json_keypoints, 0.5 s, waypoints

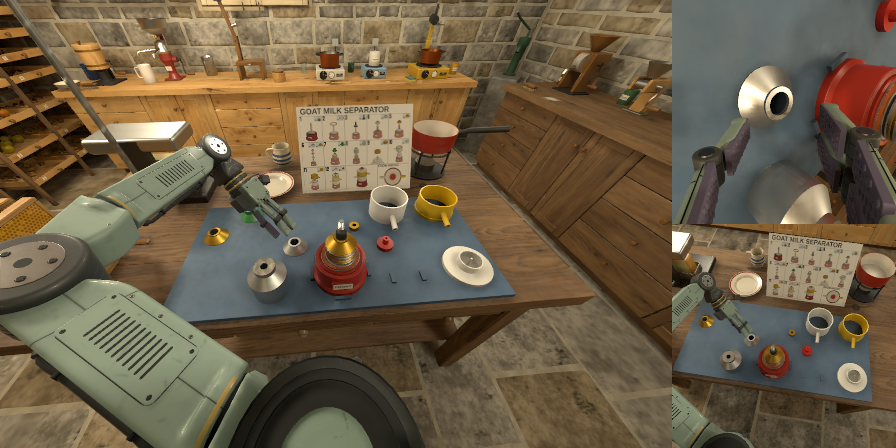R 674 109 83, -31 -56 -77, -34 -69 64, 56. Base. Head -5 45. Camera 237 -7 529, 70 -6 -71, -9 -100 0
{"arm": {"points": [711.0, 175.4, 175.8, 686.6, 135.2, 59.0, 660.7, 82.2, 107.6]}, "base": [0.0, 0.0, 0.000], "head": [-0.086, 0.785]}

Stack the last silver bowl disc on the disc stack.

{"arm": {"points": [689.5, 100.9, 211.6, 697.0, 108.8, 86.2, 641.8, 58.8, 102.9]}}
